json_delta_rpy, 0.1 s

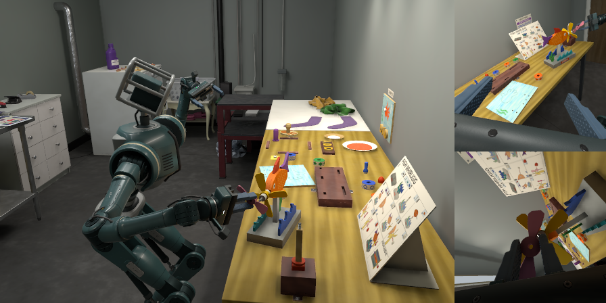R 488 -453 194, 77 63 -11, -29 19 -94, 27. L 253 327 341, 69 -67 -27, -71 -55 -44, 110. Base. Camera 565 -1521 709, -12 94 -32, 99 12 -3

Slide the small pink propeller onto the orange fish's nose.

{"right": {"position": {"x": 3.8, "y": -0.5, "z": -4.8}, "grip": 0.00}}
